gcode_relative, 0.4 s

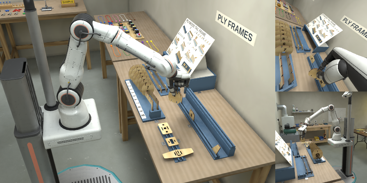R 625 -2 192, 9 5 -99, 77 63 10, 0, tips 21 56 176, 23 76 178, 9 64 89, -15 61 80, -31 59 72. Base. Camera 101 -1164 1051, 21 80 -56, 97 -26 0

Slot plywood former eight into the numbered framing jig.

G91 G1 X-36.2 Y48.0 Z15.3 A-0.3 B-0.1 C16.3 S0.0
